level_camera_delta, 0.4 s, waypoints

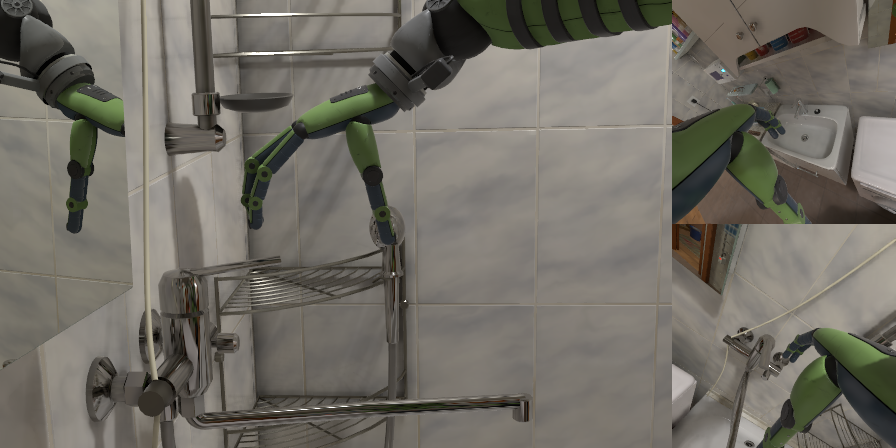R -20 188 910, -17 99 0, -98 -17 2, 118, tips 15 -28 141, 23 110 144, 6 110 144. L 226 47 59, 0 100 0, 77 0 63, 118, tips 15 27 141, 23 -110 144, 6 -110 144. Camera 531, -1 20 98, 100 3 0

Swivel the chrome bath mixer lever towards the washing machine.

R498535504 L500500500500500500500
